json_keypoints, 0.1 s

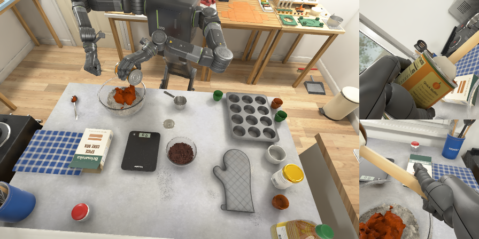R 509 -193 193, 5 50 -87, 99 7 9, 0, tips 65 98 75, 23 44 58, 5 45 53, -13 42 47, -28 38 45. L 544 -6 288, 58 -9 -81, -67 51 -54, 58, tips 18 -10 124, 21 -84 124, 4 -81 126, -12 -82 121, -27 -86 109. Base. Camera 1067 416 865, -55 -17 -82, -35 94 4
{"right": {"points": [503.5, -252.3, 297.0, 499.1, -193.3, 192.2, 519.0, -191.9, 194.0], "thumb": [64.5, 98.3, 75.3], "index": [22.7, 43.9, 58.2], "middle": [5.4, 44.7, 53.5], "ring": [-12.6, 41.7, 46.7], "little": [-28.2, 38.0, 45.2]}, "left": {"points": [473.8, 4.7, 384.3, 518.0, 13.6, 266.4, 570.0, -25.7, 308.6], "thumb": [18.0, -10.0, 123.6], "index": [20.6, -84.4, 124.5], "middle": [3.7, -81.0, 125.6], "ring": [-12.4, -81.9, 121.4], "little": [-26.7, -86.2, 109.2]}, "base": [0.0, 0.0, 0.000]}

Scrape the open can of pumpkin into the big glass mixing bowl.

{"right": {"points": [510.0, -264.7, 284.1, 474.3, -202.8, 187.2, 493.8, -199.9, 183.9], "thumb": [64.3, 95.2, 79.4], "index": [23.3, 45.1, 56.5], "middle": [5.5, 46.7, 53.2], "ring": [-12.5, 43.2, 46.7], "little": [-28.1, 37.9, 45.0]}, "left": {"points": [462.1, 12.6, 370.0, 528.7, 6.5, 265.5, 564.8, -20.8, 309.0], "thumb": [18.9, -50.2, 114.5], "index": [20.0, -60.9, 122.4], "middle": [3.8, -69.7, 123.4], "ring": [-12.6, -77.7, 120.8], "little": [-26.6, -85.3, 109.4]}}
